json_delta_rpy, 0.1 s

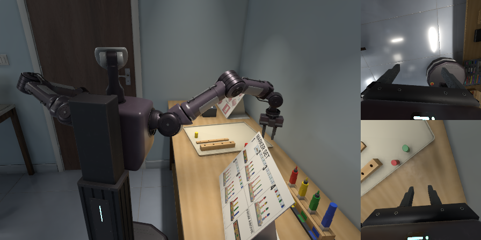R 363 -699 142, -1 0 -100, -11 -99 0, 37. L 404 380 3, 0 0 -100, 0 -100 0, 110. Base. Camera -757 -399 706, 90 14 -41, 17 -99 2

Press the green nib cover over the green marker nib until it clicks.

{"right": {"position": {"x": 22.0, "y": 5.5, "z": -8.1}, "rotation": {"roll": -0.2, "pitch": -0.1, "yaw": 0.9}}, "left": {"position": {"x": 0.3, "y": 0.0, "z": -0.2}}}
